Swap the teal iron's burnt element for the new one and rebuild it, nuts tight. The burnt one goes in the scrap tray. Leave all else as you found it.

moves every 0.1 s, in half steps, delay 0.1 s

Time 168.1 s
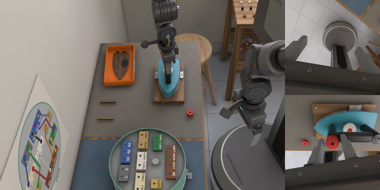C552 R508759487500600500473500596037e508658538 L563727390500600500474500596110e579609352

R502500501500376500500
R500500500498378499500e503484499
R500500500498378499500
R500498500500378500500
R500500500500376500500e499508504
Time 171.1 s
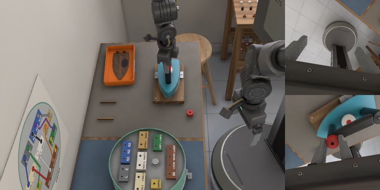C552 R508759486500600500542500591027e508663541 L563727390500600500474500596110e579609352

R499498502500624500500
R499498502500624500500
R499498502500624500500e501506504
R499498502500624500500
R500498500500624500500e500502500
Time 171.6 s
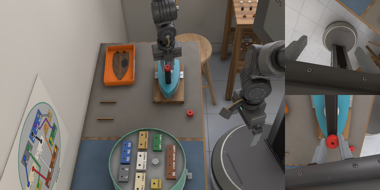C552 R508759486500600500600500502027e508666542 L563727389500600500474500596110e579609352

R500498500500624500500e501486498
R500498500500622500500
R500498500500616500500e501498498
R500498500500576500500
hold
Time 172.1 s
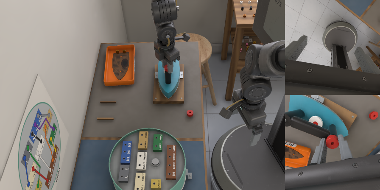C552 R508759486500600500547500412027e508665542 L563727389500600500474500596110e579609352

hold
R500498500500500500500
R500498500500500500510
R500498500500498500500
R500498500500490500500
R500500500500452500500
